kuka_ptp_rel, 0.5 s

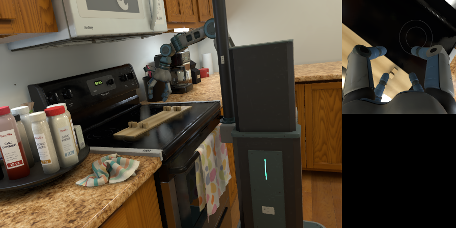R joints -61 -25 15 97 -10 47 107, 134 621 1027, -9 37 -93, 97 -19 -17, 91, tips 0 -55 157, 55 0 157, 0 54 158, -55 0 157. Torso joints 586. Base. Camera -1229 -151 1297, 86 44 -24, 42 -90 -14

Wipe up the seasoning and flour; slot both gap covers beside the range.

PTP_REL {A1 -13.92, A2 -4.35, A3 -1.66, A4 7.78, A5 20.33, A6 -19.18, A7 29.30}
GRIP(99.7)
SET_thumb({thumb_x 0.0, thumb_y -2.9, thumb_z 0.0})
SET_index({index_x 3.6, index_y 0.0, index_z 0.0})
SET_middle({middle_x 0.0, middle_y 4.5, middle_z 0.0})
SET_ring({ring_x -3.7, ring_y 0.0, ring_z 0.0})
